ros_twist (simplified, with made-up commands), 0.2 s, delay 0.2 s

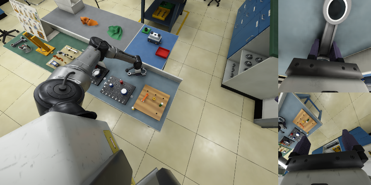R 555 -146 565, 0 0 -100, 0 -100 0, 94. L 458 496 -7, 0 0 -100, 38 93 0, 33. Base. Head 57 69. Camera 190 47 794, 19 30 -93, 84 -54 0

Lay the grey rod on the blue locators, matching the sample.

right_twist: {linear: {x: 0.000, y: 0.000, z: 0.000}, angular: {x: 0.00, y: 0.00, z: 0.00}}
right_gripper: {position: 0.094}
left_twist: {linear: {x: -0.004, y: -0.001, z: 0.026}, angular: {x: 0.00, y: 0.00, z: -0.02}}
left_gripper: {position: 0.000}
cmd_vel: {linear: {x: 0.000, y: 0.000}, angular: {z: 0.00}}
head: {pan: 0.00, tilt: 0.00}
